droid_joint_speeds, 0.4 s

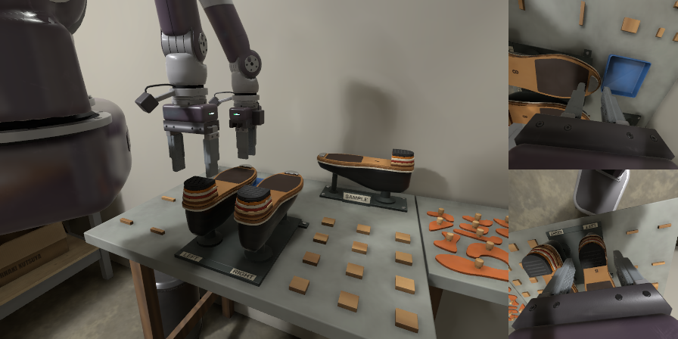R joints -47 23 25 115 0 18 16, 276 44 192, -1 0 -100, -52 85 0, 72. L joints -4 37 22 93 0 28 -55, 465 159 168, -1 0 -100, 85 52 -1, 32. Torso joints 813. Base. Camera 107 -452 359, 50 80 -32, 85 -53 -1

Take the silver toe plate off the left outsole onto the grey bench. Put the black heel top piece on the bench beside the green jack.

[0.00, 0.00, -0.01, 0.01, 0.00, 0.01, 0.00, 0.23, 0.00, -0.01, 0.03, -0.02, 0.00, 0.01, 0.00, 0.66, -0.017, 0.000, 0.000, 0.000]
